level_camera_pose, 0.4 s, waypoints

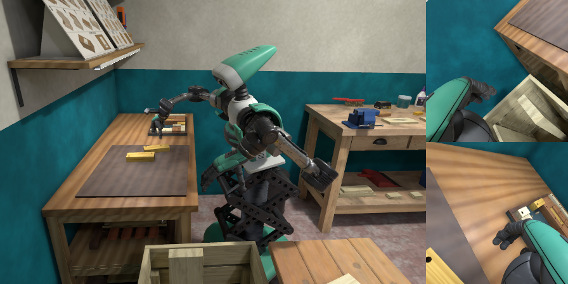R -304 568 1474, 0 100 -1, -56 1 83, 65, tips 15 7 124, 23 86 126, 7 87 125, -10 40 66, -21 39 60. L 47 449 735, -1 100 0, 100 1 -8, 96, tips 15 12 123, 21 -106 124, 4 -106 125, -13 -107 122, -28 -104 102. Base. Camera 649, 1 38 92, 100 -3 0
R424642619500600499444501583065t500500500i500500500m500500500r500500500l500500500 L512612434499600500600501492096t500500500i500500500m500500500r500500500l500500500 B500500500

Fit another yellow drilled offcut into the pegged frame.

R425646602500600500467500594065i500499500l501500499 L512612434498600500600502492096
